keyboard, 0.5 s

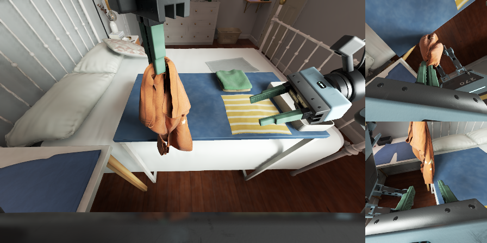R 189 215 209, -86 50 4, 0 -8 100, 60. L -47 110 219, -1 100 -1, 68 0 -73, 3. Base. Head 0 52. Camera 1231, 0 78 62, 100 0 0

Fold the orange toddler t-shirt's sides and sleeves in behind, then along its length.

R> a2 r16 w3 j1 L> a2 r35 w10 q14
